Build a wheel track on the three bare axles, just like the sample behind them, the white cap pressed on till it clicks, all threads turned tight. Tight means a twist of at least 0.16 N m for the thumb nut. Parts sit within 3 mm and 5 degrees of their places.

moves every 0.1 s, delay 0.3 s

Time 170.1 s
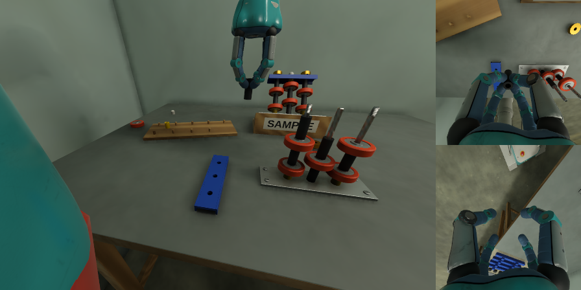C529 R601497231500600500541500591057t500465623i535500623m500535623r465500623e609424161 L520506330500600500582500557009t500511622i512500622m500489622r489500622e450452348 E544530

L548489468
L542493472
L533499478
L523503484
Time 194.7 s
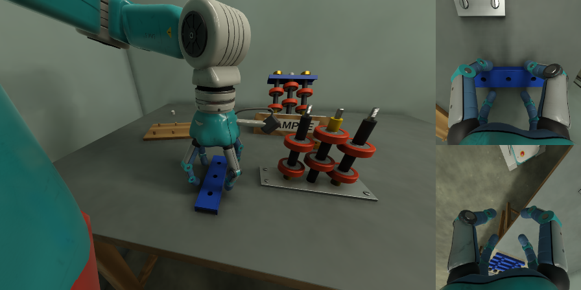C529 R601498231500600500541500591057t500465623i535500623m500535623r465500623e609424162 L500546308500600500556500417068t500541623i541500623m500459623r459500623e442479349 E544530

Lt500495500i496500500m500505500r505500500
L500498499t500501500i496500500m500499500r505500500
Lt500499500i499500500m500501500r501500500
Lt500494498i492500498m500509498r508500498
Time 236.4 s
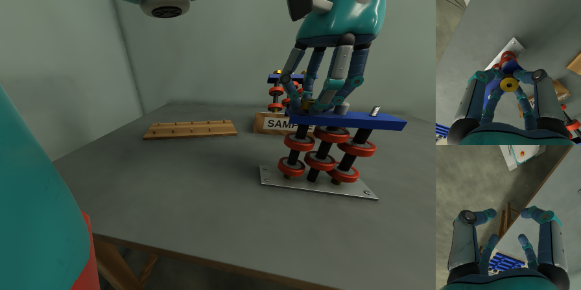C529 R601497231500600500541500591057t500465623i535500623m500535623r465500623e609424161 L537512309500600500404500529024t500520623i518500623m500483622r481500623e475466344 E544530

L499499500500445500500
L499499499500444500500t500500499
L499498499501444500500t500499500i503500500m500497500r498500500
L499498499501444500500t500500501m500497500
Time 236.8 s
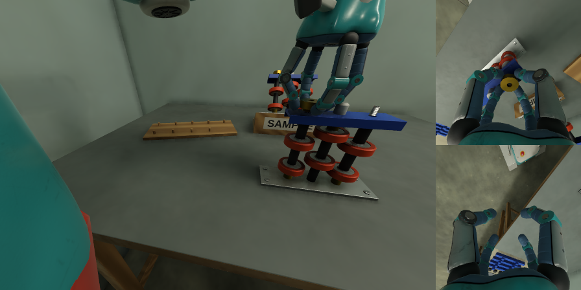C529 R601497231500600500541500591057t500465623i535500623m500535623r465500623e609424161 L537512309500600500400500502029t500523623i520500623m500480623r478500623e474466344 E544530

L499498500500444500500t500501501m500497500e500493500
L500499500500444499500t500501500
L500499500501444499500i501500500
L499499499501444500500
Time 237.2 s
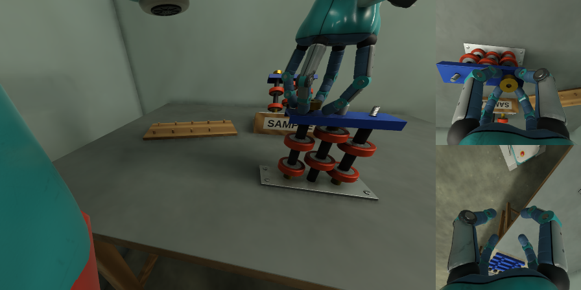C529 R601497231500600500541500591057t500465623i535500623m500535623r465500623e609424161 L537512309500600500430500428033t500524623i523500623m500477623r476500623e475465344 E544530

L500500501500443500500
L500499500500443500500
L499498499500444500500
L499498499500444500500
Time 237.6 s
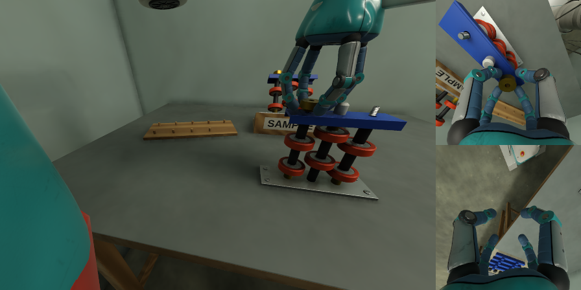C529 R601497231500600500541500591057t500465623i535500623m500535623r465500623e609424162 L537512309500600501505501400035t500525623i524500623m500476623r475500623e474463344 E544530

L500499499500444500500
L500499499500444500500
L499498499501444500500
L499498499501444500500
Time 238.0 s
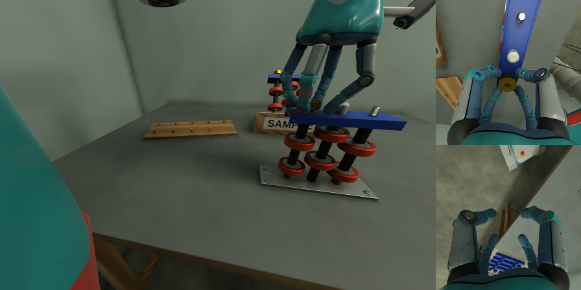C529 R601497231500600500541500591057t500465623i535500623m500535623r465500623e609424161 L537512309500600500570500429035t500525623i524500623m500476623r475500623e474462344 E544530

L499498499501444500500
L500499500500444500500
L500499500500444500500
L499499500500444500500
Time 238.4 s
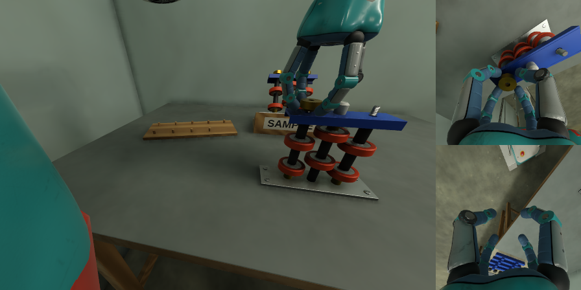C529 R601497231500600500541500591057t500465623i535500623m500535623r465500623e609424161 L537512309500600500599500514035t500525623i524500623m500476623r475500623e474461344 E544530

L499498499501444500500
L499498499501444500500
L500498499500444500500e500492499
L500500501500444500500
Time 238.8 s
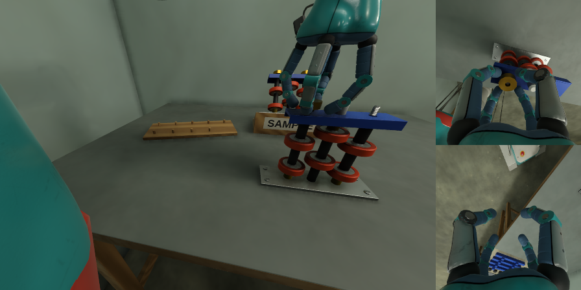C529 R601497231500600500541500591057t500465623i535500623m500535623r465500623e609424161 L537512309500600500557500582036t500525623i524500623m500476623r475500623e474460344 E544530

L500500501501444500500
L499499500501449500500t500495500i495500500m500504500r505500500
L499498499500467500500
L499498499500486500500t500495500i495500500m500504500r505500500
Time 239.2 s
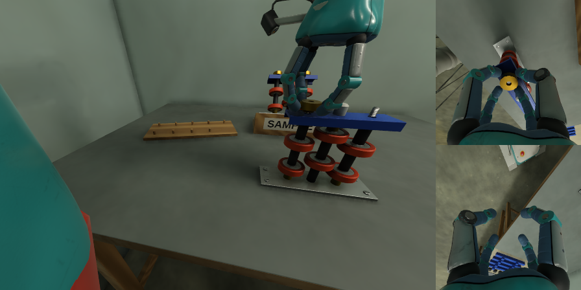C529 R601497231500600500541500591057t500465623i535500623m500535623r465500623e609424161 L538512309500600500479500598036t500525623i524500623m500476623r476500623e474458344 E544530

Lt500501500i495500500m500505500r505500500
Lt500501500i497500500r501500500
Li500500499m500502500r500500499
Lt500493498i491500496m500507497r509500496
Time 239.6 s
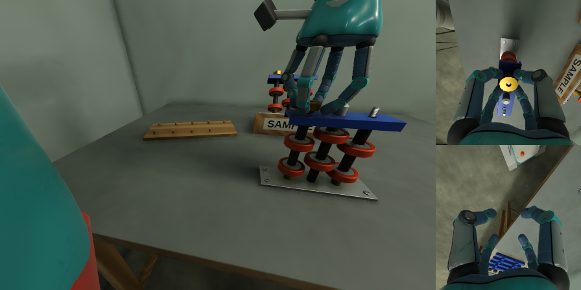C529 R601497231500600500541500591057t500465623i535500623m500535623r465500623e609424161 L537512309500600500434500575028t500521623i521500623m500479623r479500624e474456343 E544530

L500499499500505500500t500489496i486500493m500512494r516500493
L500499499500525500500t500489495i485500493m500513493r516500493
L499498499500546500500
L499498499499555500500t500489495i484500492m500514493r517500492
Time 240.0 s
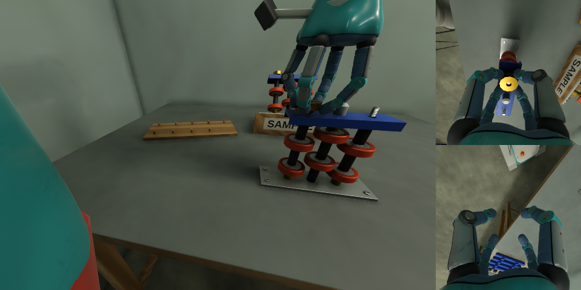C529 R601497231500600500541500591057t500465623i535500623m500535623r465500623e609424161 L537512309500600500434500575026t500521623i519500623m500481623r480500623e474456343 E544530

L500498499499556500500i483500491m500515492r518500491
L500498499500557500500t500488495i482500491m500516492
L500498499500557499500r518500491
L500498499500557500500t500487494i480500490m500518491r520500490
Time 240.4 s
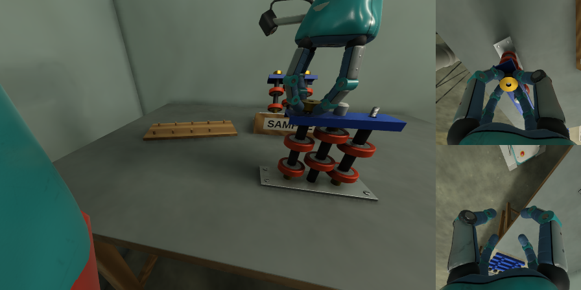C529 R601497231500600500541500591057t500465623i535500623m500535623r465500623e609424161 L537512309500600500483500599024t500519623i518500623m500482622r481500623e474458344 E544530

L500498499500556500500
L500498499499556500500
L500498499499557500500
L500498499500557500500
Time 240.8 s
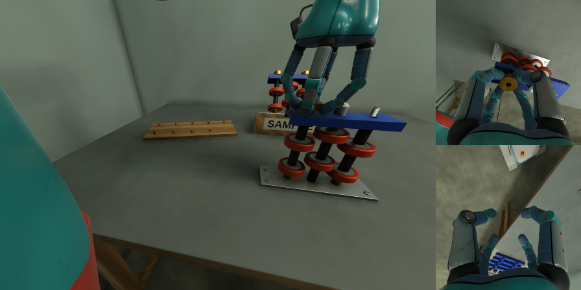C529 R601497231500600500541500591057t500465623i535500623m500535623r465500623e609424161 L537512309500600501569500572023t500519623i518500623m500482622r482500623e474460344 E544530

L501498499500557500500
L501498498500557500500
L500498498499556500500
L500498498499557500500
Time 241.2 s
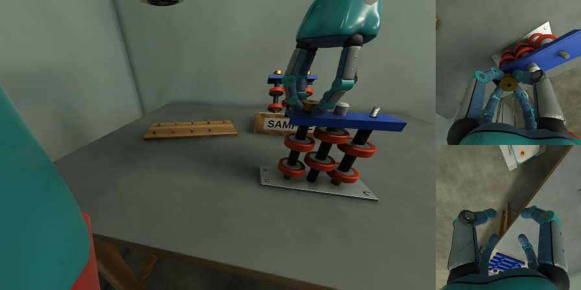C529 R601497231500600500541500591057t500465623i535500623m500535623r465500623e609424161 L537512309500600500600500508023t500519623i518500623m500482622r482500623e474462344 E544530

L501498498500557500500e500500500
L500498498500557500500
L500498498500557500500
L500498498499557500500
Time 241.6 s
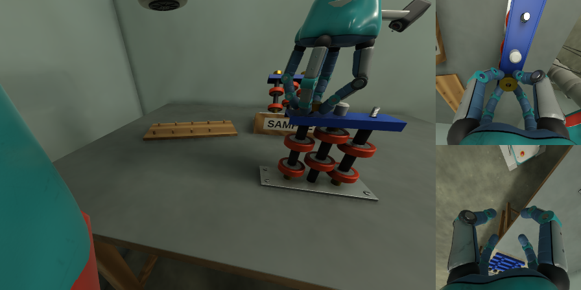C529 R601497231500600500541500591057t500465623i535500623m500535623r465500623e609424161 L537512309500600500565500424023t500519623i518500623m500482623r482500623e474464344 E544530

L500498498499557500500i481499490m501518491r520499489
L500498498500556500500i481499490m501518491r520499489
L500498498500556500500i481499490m501518491r520499489
L500498498500557500500i481499490m501518491r520499489
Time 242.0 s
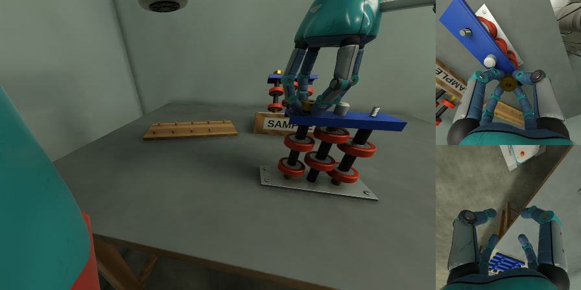C529 R601497231500600500541500591057t500465623i535500623m500535623r465500623e609424161 L537512309500600500488500401023t500519623i518500623m500482623r482500623e474464344 E544530

L500498498500557500500i481498490m501518491r520498489
L500498498500557500500i481498490m501518491r520498489
L500498498500557500500i481498490m501517491r520498489
L500498498500557500500i481498490m501517491r520498489
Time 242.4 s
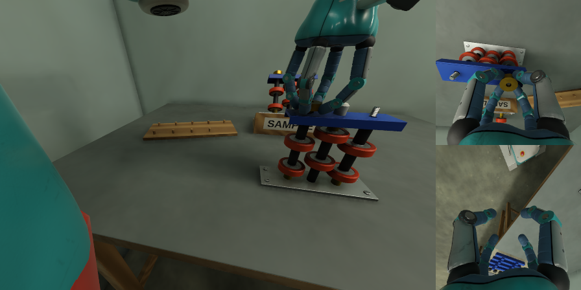C529 R601497231500600500541500591057t500465623i535500623m500535623r465500623e609424161 L537512309500600500418500442023t500519623i518500623m500482623r482500623e474466344 E544530

L500498498500551500500t500491496i486499493m501512494r515499493
L500498498500530500500t500497499i496500499m500504499r505500499
L500498499500504500500t500501500i501500500m500499500r499500500
L499498499500476500500t500502500i502500500m500498500r498500500
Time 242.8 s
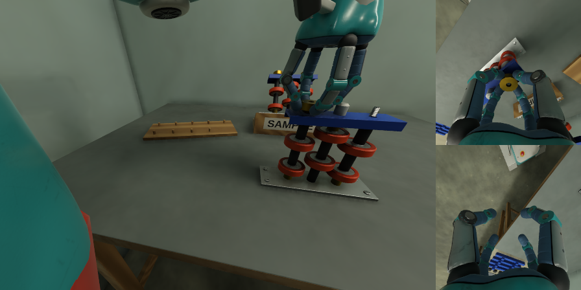C529 R601497231500600500541500591057t500465623i535500623m500535623r465500623e609424161 L537512309500600500401500511023t500519623i518500623m500482622r482500623e474467344 E544530

L499499499500456500500t500503499i503500499m500497499r497500499
L499499499500448500500t500503500i504500500m500496500r497500500
L499499499500447500500t500502500i503500500r497500500e500496500
L499499500500447500500
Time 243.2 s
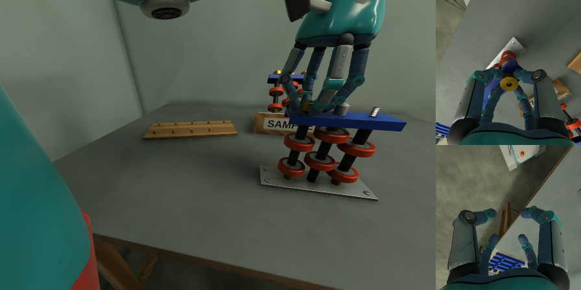C529 R601497231500600500541500591057t500465623i535500623m500535623r465500623e609424161 L537512309500600500401500514027t500521623i520500623m500481623r479500624e474467344 E544530

L499498500500447500500i501500500
L500498500500447500500i501500500m500498500
L500499499501447500500t500501500i501500500
L499499499501447500500i501500500
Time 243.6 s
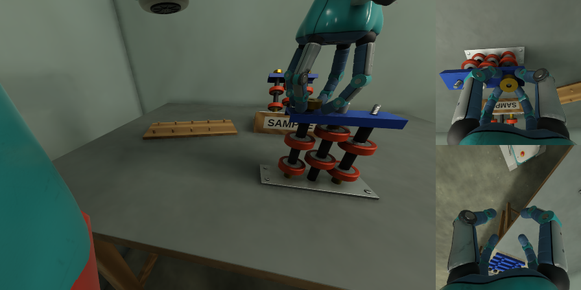C529 R601497231500600500541500591057t500465623i535500623m500535623r465500623e609424161 L537512309500600500420500440033t500524623i523500623m500477623r476500624e474465344 E544530

L499498499500447500500
L500499501500447499500i502500501
L500500501500447500500i502500501
L499499500501447500500
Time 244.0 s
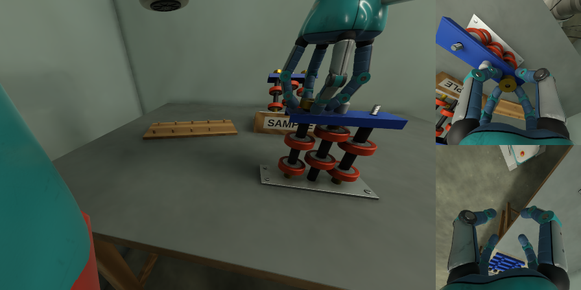C529 R601497231500600500541500591057t500465623i535500623m500535623r465500623e609424161 L537511309500600500485500401035t500524623i523500622m500476623r476500624e475464344 E544530

L499498499501447500500
L499498499500447500500
L500499499500447500500
L500499499500447500500e501494499
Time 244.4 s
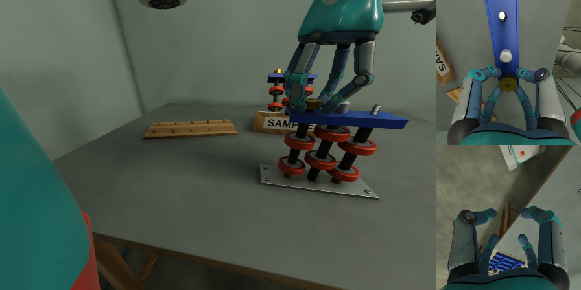C529 R601497231500600500541500591057t500465623i535500623m500535623r465500623e609424161 L537511309500600500559500419035t500525623i525500623m500476623r476500624e474463344 E544530

L499498499500447500500
L499498500501447500500
L499499500501447500500
L500499499501447500500
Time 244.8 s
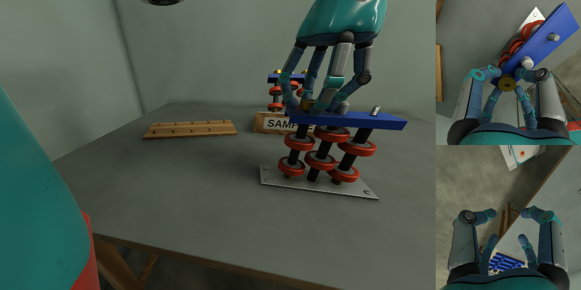C529 R601497231500600500541500591057t500465623i535500623m500535623r465500623e609424161 L537512309500600500599500484035t500525623i525500623m500476623r476500624e474462344 E544530

L499499499500447500500
L499498499500447499500
L500498500500447499500
L500498500500447500500
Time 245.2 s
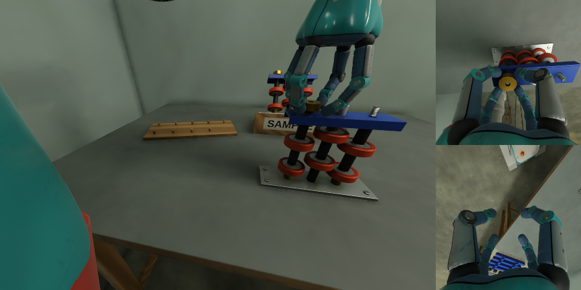C529 R601497231500600500541500591057t500465623i535500623m500535623r465500623e609424161 L537512309500600500581500558035t500525623i525500623m500476623r476500624e474461344 E544530

L499499500500447500500
L499499500501447500500r499500500
L500499500500451501500t500495500i495500500m500504500r505500500
L500498499500469500500
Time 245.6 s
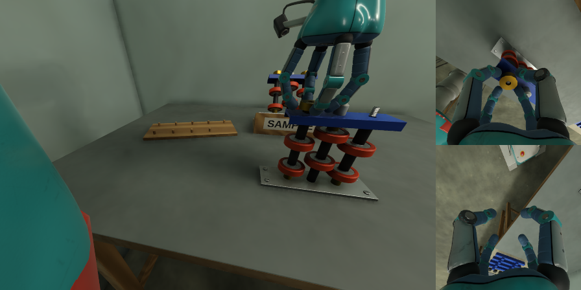C529 R601497231500600500541500591057t500465623i535500623m500535623r465500623e609424162 L537512309500600500517500599035t500525623i525500623m500476623r477500623e474459344 E544530

L499499499500487500500t500495500i495500500m500504500r506500500
L499499499t500500499i494500500m500504501r506500500
Lt500501500i494500500m500504501r501500500
Li499500499m500505500
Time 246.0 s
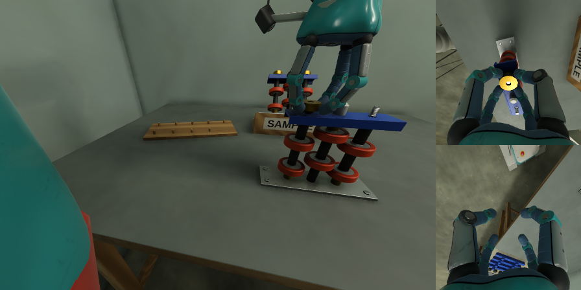C529 R601497231500600500541500591057t500465623i535500623m500535623r465500623e609424161 L537512309500600500461500592029t500521623i521500623m500478623r480500624e474458344 E544530

Li500500499
L500499499500505500500t500494498i489500496m500509496r512500496
L499499500500524500500t500489495i482500492m500516492r519500491
L499499500500543500500m500515492e500500500
L499499500500552500500r517500492
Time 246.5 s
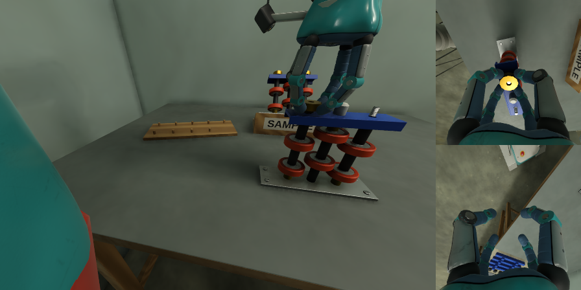C529 R601497231500600500541500591057t500465623i535500623m500535623r465500623e609424161 L537512309500600500460500592027t500522623i520500624m500482624r480500624e474458344 E544530

L500498500500553500500i483500492
L500498500500554500500i482500491
L500498500500554500500m500515492r518500491
L500498500500554499500t500490495i480500490m500517491r519500490
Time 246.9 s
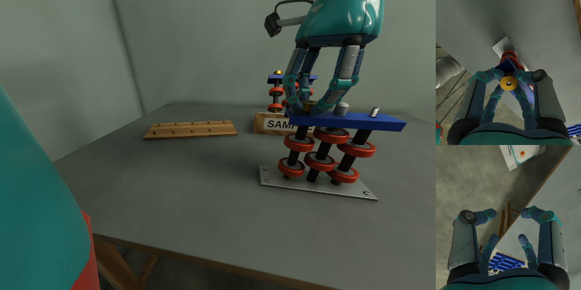C529 R601497231500600500541500591057t500465623i535500623m500535623r465500623e609424162 L537512309500600500511500599023t500520623i519500624m500483623r482500624e474459344 E544530

L501498500500553499500t500488495i478500489m500519490r521500489
L501498499500553500500t500488494i477500488m500519489r522500488
L501498499500554500500
L501498499499554500500
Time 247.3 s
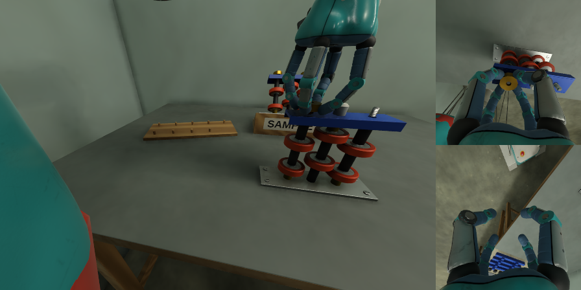C529 R601497231500600500541500591057t500465623i535500623m500535623r465500623e609424162 L537512309499600500572500569023t500520623i519500624m500483623r482500624e474461344 E544530

L501498499499554500500
L501498498500554499500
L501498498500554499500
L501498498499554500500
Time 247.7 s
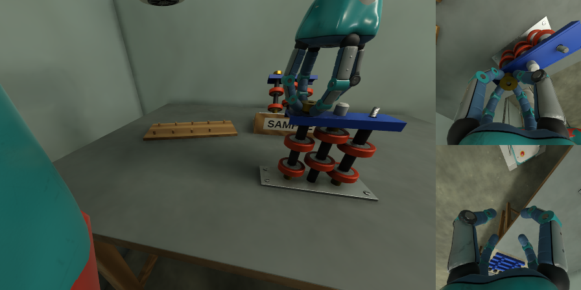C529 R601497231500600500541500591057t500465623i535500623m500535623r465500623e609424161 L537512309499600500599501488023t500519622i518500624m500483623r482500624e474462344 E544530

L501498498499554500500
L501498498500554500500
L501498497500554500500
L501498497499554500500
